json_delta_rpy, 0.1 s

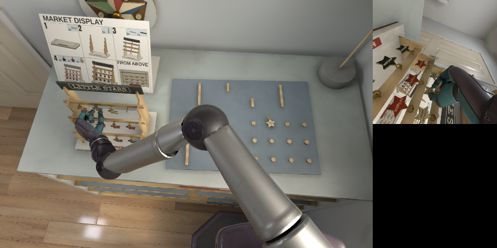R 473 605 177, 95 -1 -31, 3 100 8, 3, tips 15 34 124, 16 60 125, 6 44 74, -10 40 66, -21 39 60. Base. Camera 122 230 988, 38 7 -92, 9 -100 -4

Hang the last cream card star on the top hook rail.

{"arm": {"position": {"x": -2.8, "y": -0.1, "z": -0.2}}}
